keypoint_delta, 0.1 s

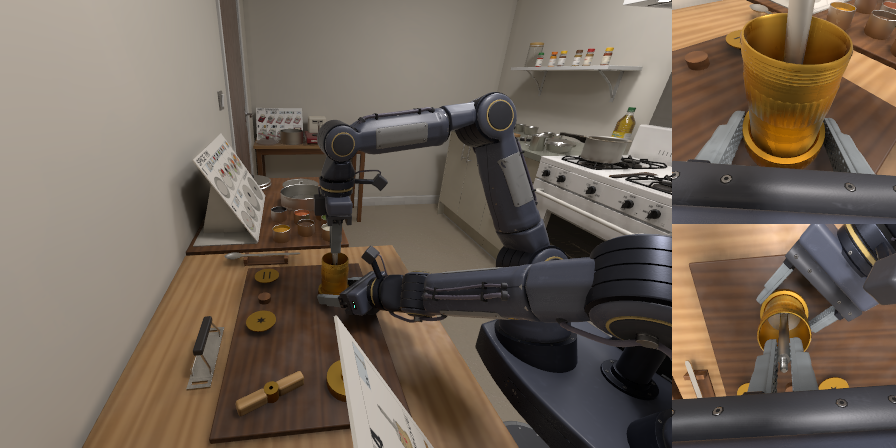R 7 335 600, 0 100 0, 13 0 -99, 11. L 10 455 598, -69 43 59, 65 0 76, 73. Base. Camera 1323, 1 43 90, 100 -2 0

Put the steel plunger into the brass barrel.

R500503500501499496500499505 L500500500493500492506500507 B500500500
